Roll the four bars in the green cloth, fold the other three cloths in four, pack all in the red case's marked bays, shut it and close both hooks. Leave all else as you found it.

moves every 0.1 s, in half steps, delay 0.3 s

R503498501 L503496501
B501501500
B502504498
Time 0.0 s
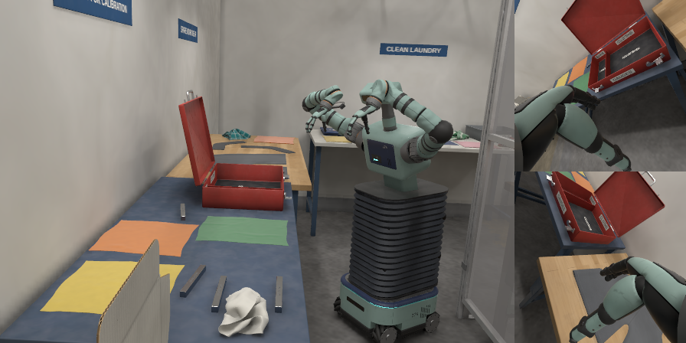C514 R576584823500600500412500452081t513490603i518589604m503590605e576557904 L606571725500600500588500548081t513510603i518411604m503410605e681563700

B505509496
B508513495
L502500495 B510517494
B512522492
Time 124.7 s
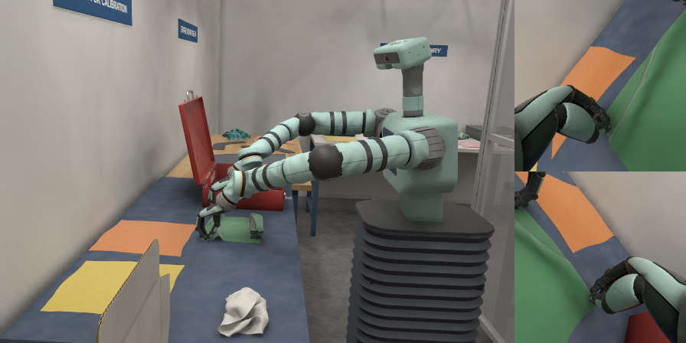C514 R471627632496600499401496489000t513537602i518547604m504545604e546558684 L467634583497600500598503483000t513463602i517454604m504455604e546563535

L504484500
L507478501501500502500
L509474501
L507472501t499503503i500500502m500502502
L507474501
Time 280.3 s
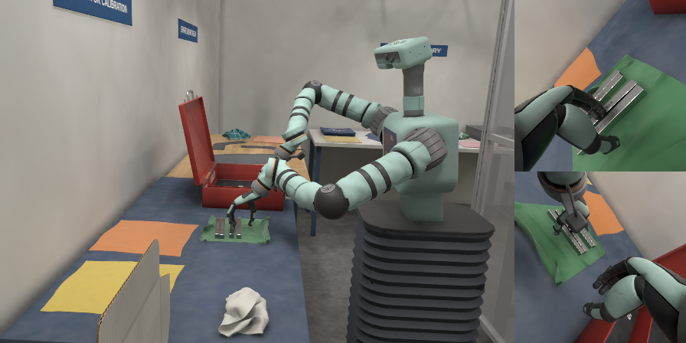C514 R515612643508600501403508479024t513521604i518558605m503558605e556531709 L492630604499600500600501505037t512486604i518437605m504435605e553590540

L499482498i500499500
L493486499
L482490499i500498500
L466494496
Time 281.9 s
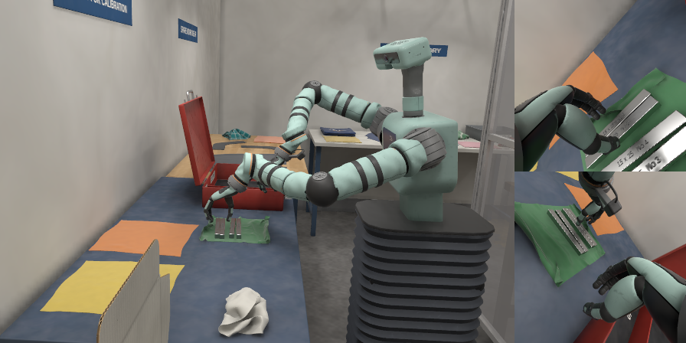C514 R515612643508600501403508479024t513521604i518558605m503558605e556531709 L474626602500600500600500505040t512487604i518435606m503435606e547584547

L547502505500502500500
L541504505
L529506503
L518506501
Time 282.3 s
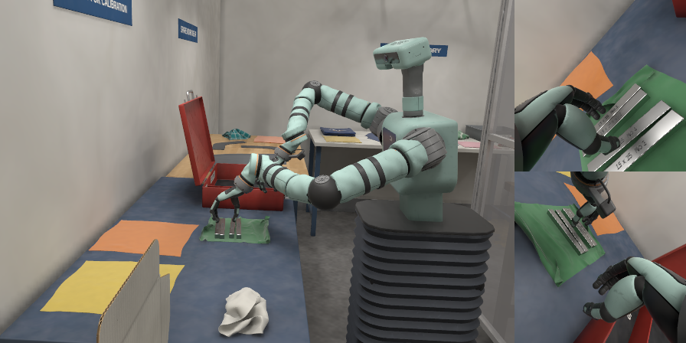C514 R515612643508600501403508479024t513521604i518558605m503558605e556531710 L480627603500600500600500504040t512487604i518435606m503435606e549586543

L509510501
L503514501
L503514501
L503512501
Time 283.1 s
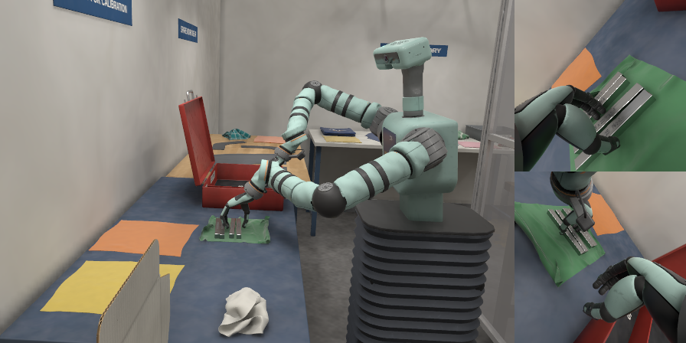C514 R515612643508600501403508479024t513521604i518558605m503558605e556531709 L487632604500600500600500503039t512487604i518435606m503436605e552590541

Lm501496500
L502502499
Lm500496501
Lm500496501
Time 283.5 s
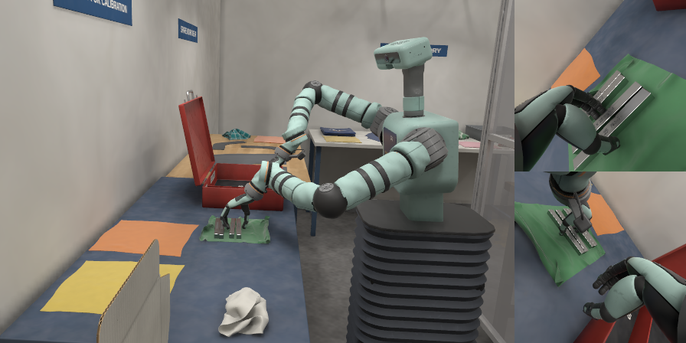C514 R515612643508600501403508479024t513521604i518558605m503558605e556531709 L487632604499600500600501503039t512487604i518435606m504436605e552590541

Lt500497500i500504500m500501501
Lt500495500i500505500m500507501
Li500506500m500509501
Lt500495500i500506500m500505500
Lt500499500i500502500m500499500
Lt501490498i500506498m500501498
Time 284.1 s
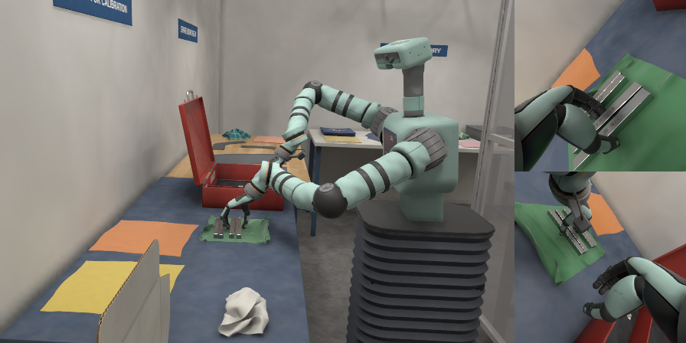C514 R515612643508600501403508479024t513521604i518558605m503558605e556531709 L487632604499600500600501503036t512485604i518437606m504436605e552590541

Lt502478494i499513496m500505498
Lt504467487i499521492m500510496
Lt504468486i499522491m500510496
Lt504466486i499524491m500513496
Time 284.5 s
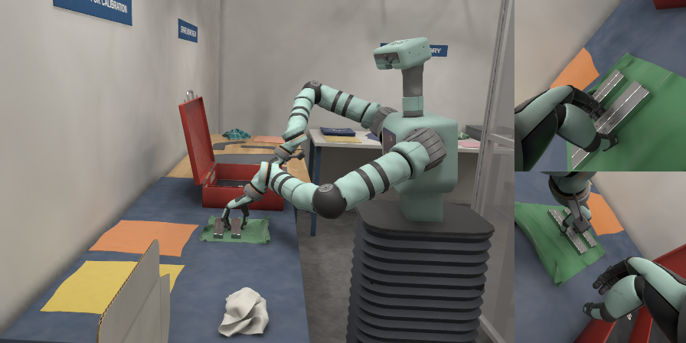C514 R515612643508600501403508479024t513521604i518558605m503558605e556531709 L487633604500600500600500503029t512482604i518441606m504441605e552591541

hold
Lt504467485
Lt503469487i503522493m501510497
Lt502472489i504519493m501508497
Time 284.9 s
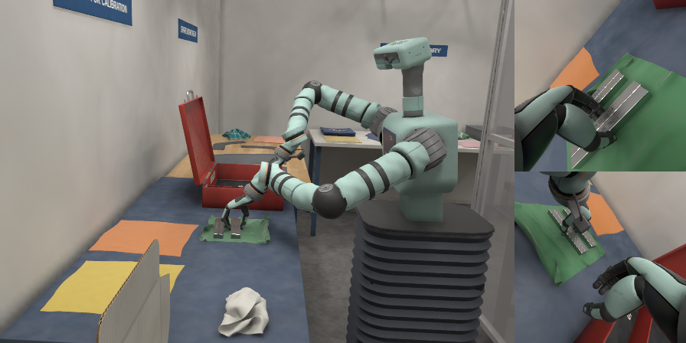C514 R515612643508600501403508479024t513521604i518558605m503558605e556531709 L487633604500600500600500502024t513479604i516442605m504442604e552591541

Lt501476491i504517494m501507497
Lt500498500i502502500m500501500
Lt500497500i501502500
Lt500496500m500502500
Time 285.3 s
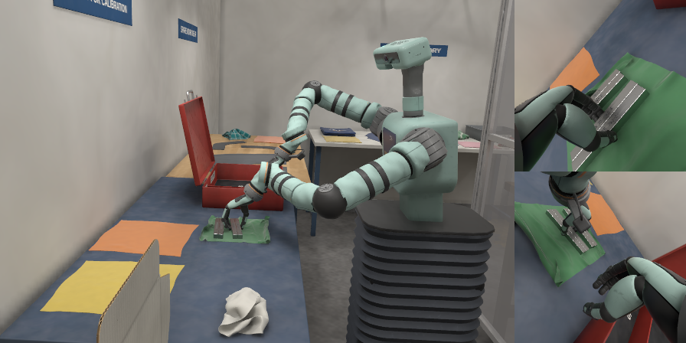C514 R515612643508600501403508479024t513521604i518558605m503558605e556531709 L487633604500600500600500503024t513479604i515443605m503443605e552591541

Lt500494500i500504500m500503500
Lt500493499
Lt500492499i500505499m500504500
Lt500491499
L502498499500502500500t500490499i500505499m500504499
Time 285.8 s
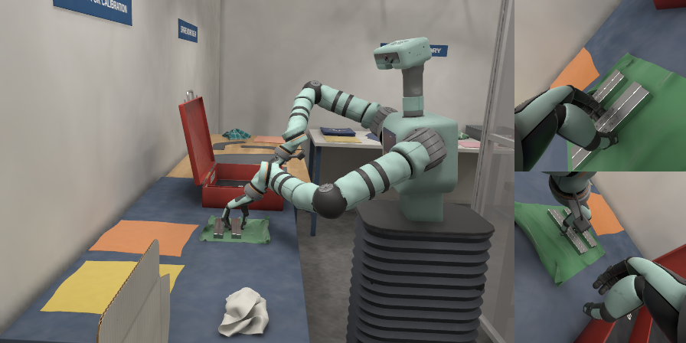C514 R515612643508600501403508479024t513521604i518558605m503558605e556531709 L487633604500600500600500503026t513481605i518442606m504442606e552590541

L502498499500504500500t500489498i500505499m500504499
L504498499500504500500
Lt500488497i500506498m500505498
Lt500488497
Lt500487497i500507498
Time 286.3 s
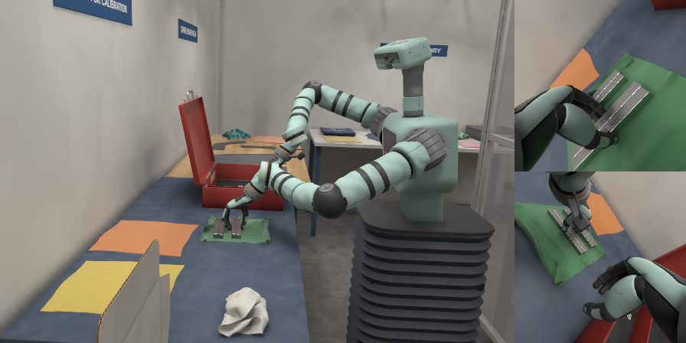C514 R515612643508600501403508479024t513521604i518558605m503558605e556531709 L487633604500600500600500501026t513481605i518442606m504443606e552590541

Lt500486497
Lt500491497i499502499m500500498
Lt500496498i499497499m500495499
Lt500497498i499496499m500494499
Lt500499498i500496499m500495499
Lt500500499i500497500m499495500
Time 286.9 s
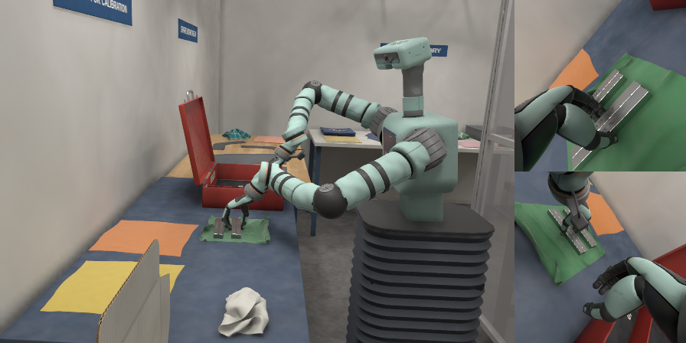C514 R515612643508600501403508479024t513521604i518558605m503558605e556531709 L487633604500600500600500500026t513480605i518441605m503442605e552590540

Lt500502499i500498500m499495500
Lt500503501i500498501
Lt500505502m500497501
Lt500505502
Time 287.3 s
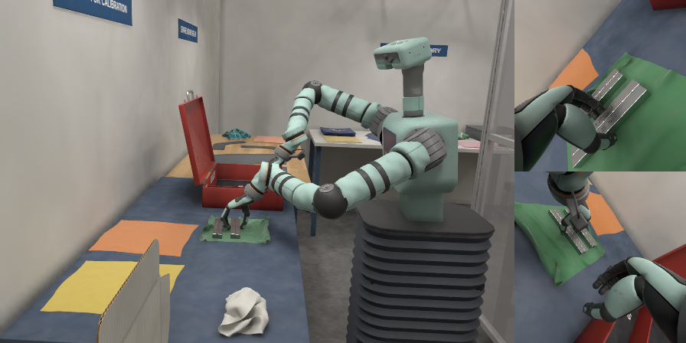C514 R515612643508600501403508479024t513521604i518558605m503558605e556531709 L487633603500600500600500500030t513480603i517437605m503437604e552590540

hold
Lm501498501
hold
Lm501499501
hold
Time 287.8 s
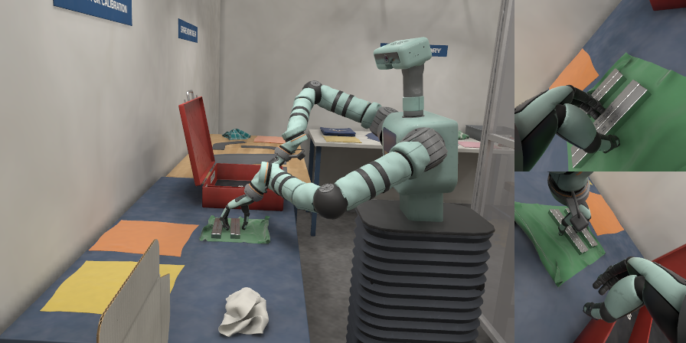C514 R515612643508600501403508479024t513521604i518558605m503558605e556531709 L487633603500600500600500500038t513486605i517435605m503434605e552590540

L501494502
L501484502m500500499
L500476500
L500474500m500501500
L496478500
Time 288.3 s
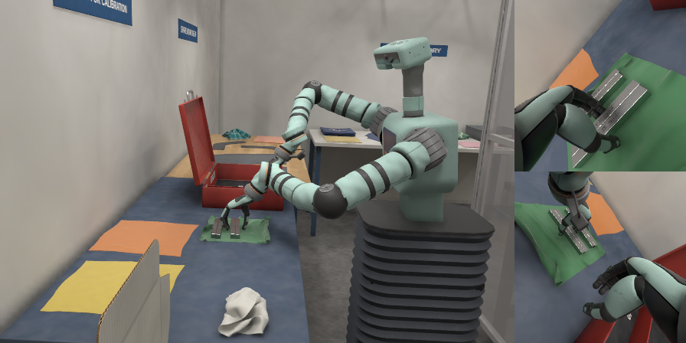C514 R515612643508600501403508479024t513521604i518558605m503558605e556531709 L487633604500600500600500500039t513486605i517435605m504434606e552590541

L487486499500498500500
L477494496500496500500
L466498496500496500500
L459496495500496500500
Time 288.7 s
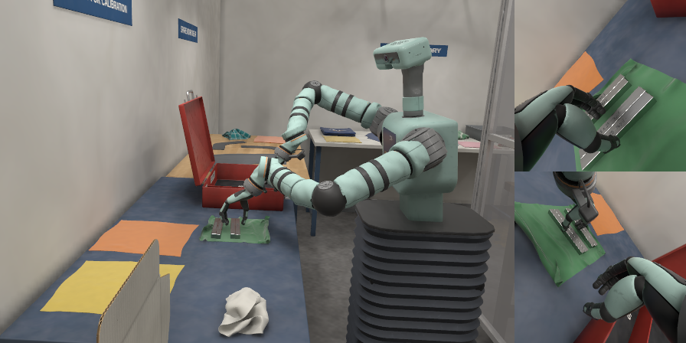C514 R515612643508600501403508479024t513521604i518558605m503558605e556531709 L486628604500600500600500500039t513486605i517435605m504434606e551588541

L462496496501496502500
L473496496501496502500
hold
L500496500
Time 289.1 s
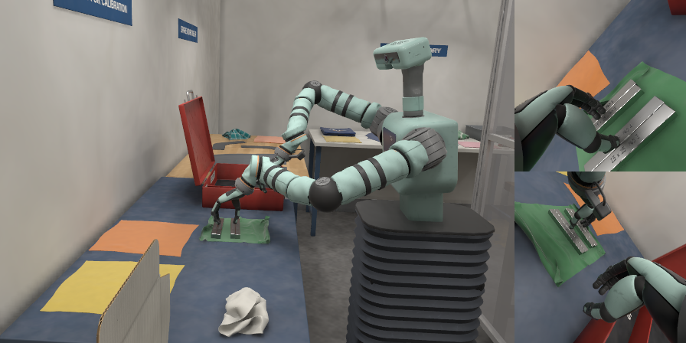C514 R515612643508600501403508479024t513521604i518558605m503558605e556531709 L479628603501600500600499503038t513486605i517435605m504435606e549587545

hold
hold
L499500498500502500500
L496502495500506500500i500501500m500501500
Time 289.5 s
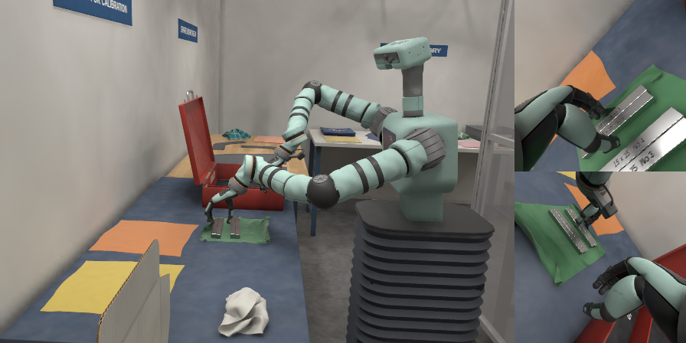C514 R515612643508600501403508479024t513521604i518558605m503558605e556531709 L475628602500600500600500505038t513486605i517435605m504435606e548586547

L493504494498506501500
L495506493500506500500
L499508496
L500508500
L501508504e498498505
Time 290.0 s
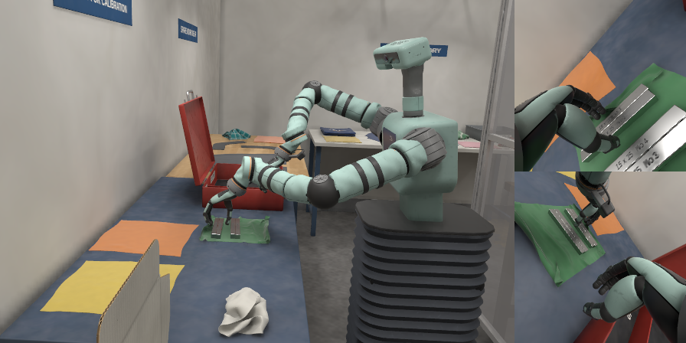C514 R515612643508600501403508479024t513521604i518558605m503558605e556531710 L474629601500600500600500502038t513486605i517436605m504435606e548586547

L503508503e498498505
L503508501
L503504501
L503502501
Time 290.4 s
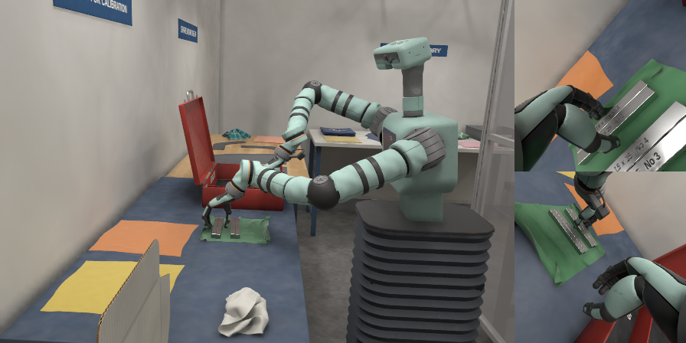C514 R515612643508600501403508479024t513521604i518558605m503558605e556531710 L473632601500600500600500500038t513486605i517436605m504436606e548586547

L502498499
hold
hold
Lt500497500i500503500m500503500
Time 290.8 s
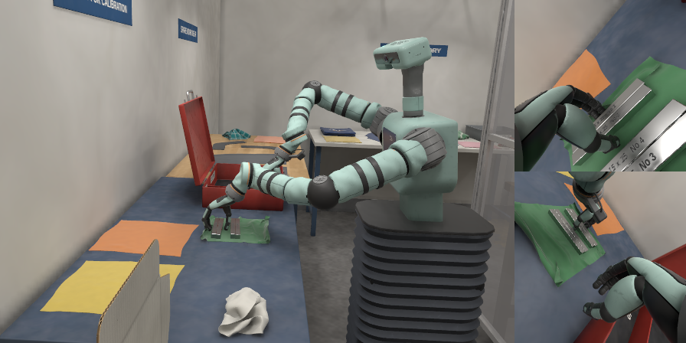C514 R515612643508600501403508479024t513521604i518558605m503558605e556531709 L473633602500600500600500500038t513486605i517436605m504436606e548587547

Lt500491500i500509500m500509500
Lt500493498i500505499m500503499
Lt502478494i500513497m500507498
Lt503466486i500521492m500512495
Lt504464484i499524491m500514495
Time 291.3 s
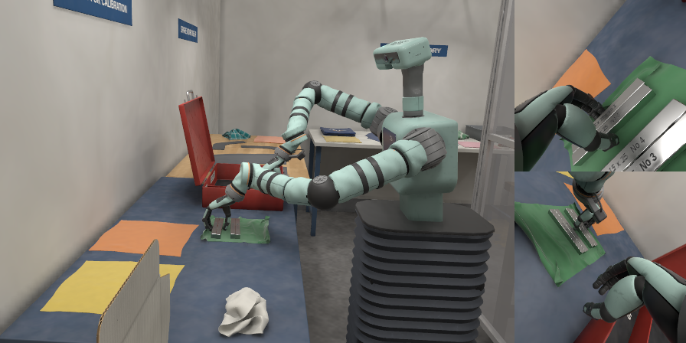C514 R515612643508600501403508479024t513521604i518558605m503558605e556531709 L473633601500600500600500500028t513482605i517441606m504440606e548587547

hold
hold
Lt504464483i501524491
Li502524491m501513495
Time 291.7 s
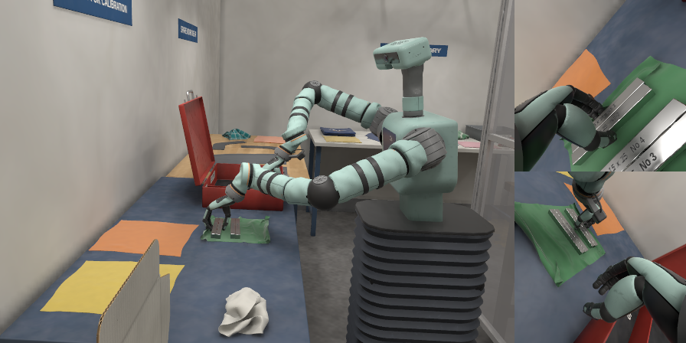C514 R515612643508600501403508479024t513521604i518558605m503558605e556531709 L473634601500600500600500500024t513478604i516442605m504442605e548587547

Lm501514495
hold
Lt504464483i504525491
hold
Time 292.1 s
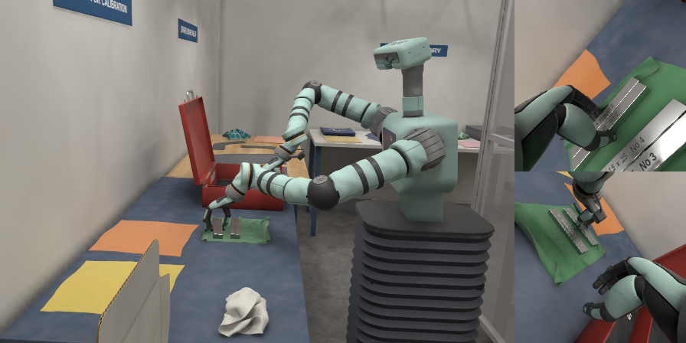C514 R515612643508600501403508479024t513521604i518558605m503558605e556531710 L473634601500600500600500500023t513478604i513442605m503442605e548587547

hold
Lt505462482m500516494
Lt507461482i489520492
Lt508462483i489518493
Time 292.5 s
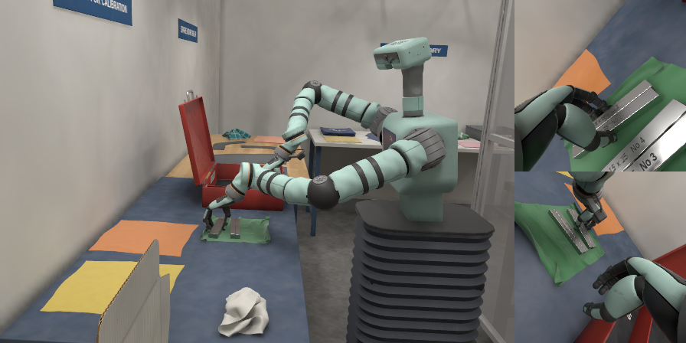C514 R515612643508600501403508479024t513521604i518558605m503558605e556531709 L473633601500600500600500500023t511479604i527446605m504442605e548587547

Lt508463484i492520492m499516495
Li499523491
hold
Lt507464485i497522492
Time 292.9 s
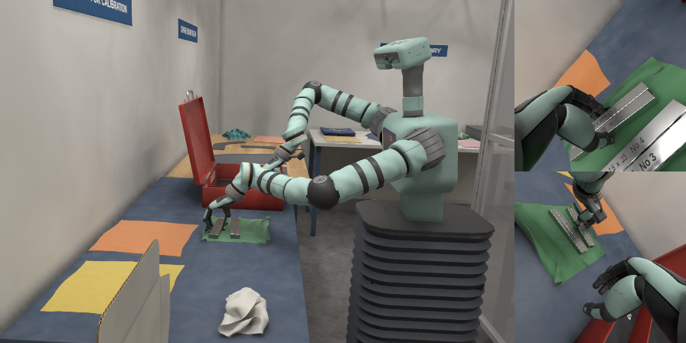C514 R515612643508600501403508479024t513521604i518558605m503558605e556531710 L473633602500600500600500500024t508479604i517444605m504442605e548587547

Lt507465486i492518493m500514495
Lt507469489i492515495m500513496
Lt508463484i496521491m501515494
Lt509460482i497524490m501516494
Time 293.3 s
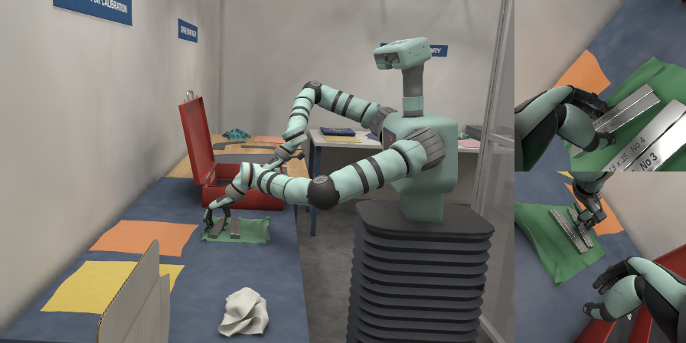C514 R515612643508600501403508479024t513521604i518558605m503558605e556531709 L473633601500600500600500500023t508480604i522446605m503442606e548587547

Lt508460481i498525489m501516493
hold
Lt508459481
hold
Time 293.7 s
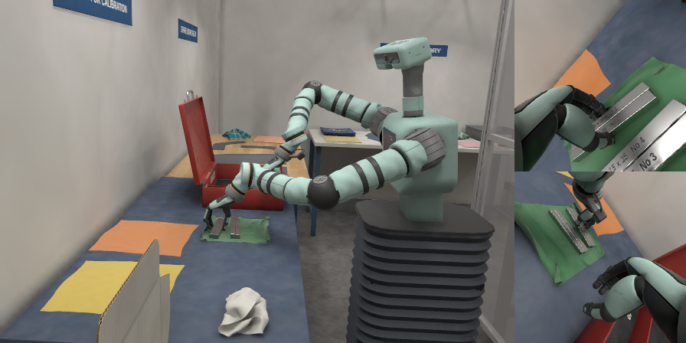C514 R515612643508600501403508479024t513521604i518558605m503558605e556531709 L473633601500600500600500500023t509480605i522445606m503442606e548587547

hold
Lm501517493
L502498499
hold
hold
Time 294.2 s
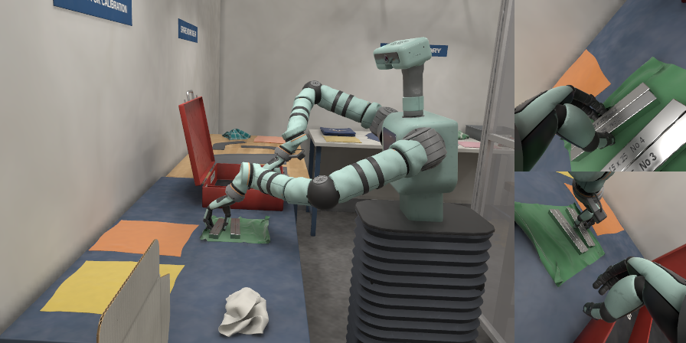C514 R515612643508600501403508479024t513521604i518558605m503558605e556531709 L473633602500600500600500500023t508480605i520445606m503443606e548587547

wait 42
L502494499
L503492501
L504488500500498500500
L504486500
L504484500500498500500
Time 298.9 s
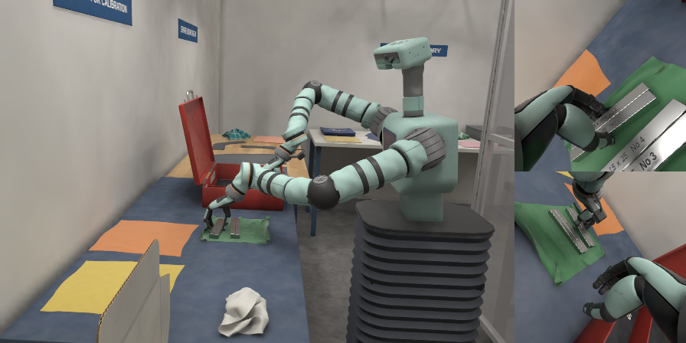C514 R515612643508600501403508479024t513521604i518558605m503558605e556531709 L473633601500600500600500500023t508480605i520445606m502443606e548587547

L504486500
L504488500
hold
hold
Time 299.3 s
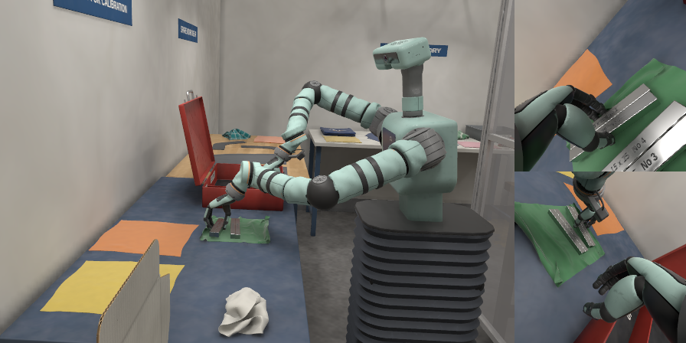C514 R515612643508600501403508479024t513521604i518558605m503558605e556530710 L473632601501600500600499501023t508480605i520445606m502443606e548586547

hold
hold
hold
hold
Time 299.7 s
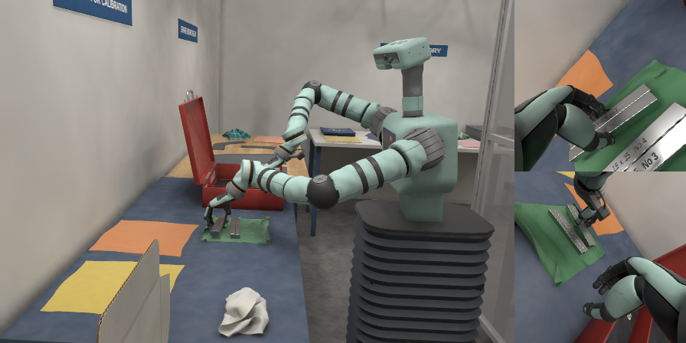C514 R515612643508600501403508479024t513521604i518558605m503558605e556530710 L473631601501600500600499502023t508480605i520445606m502443606e548586547

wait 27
L504490500499498503500
L506484500499496503500
L506480500500496500500
L507480501500496500500
L509482501500494500500
L509484501500494500500
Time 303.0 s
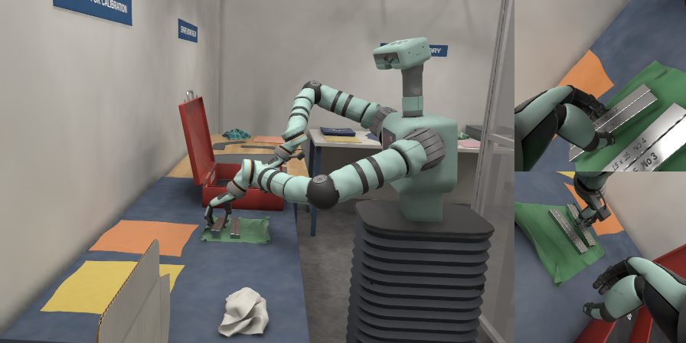C514 R515612643508600501403508479024t513521604i518558605m503558605e556531709 L474631601500600500600500503023t508480605i520445606m502443606e548586546

L512488502500494500500
L516492502500494500500
L521496504500494500500
L525496503500492500500
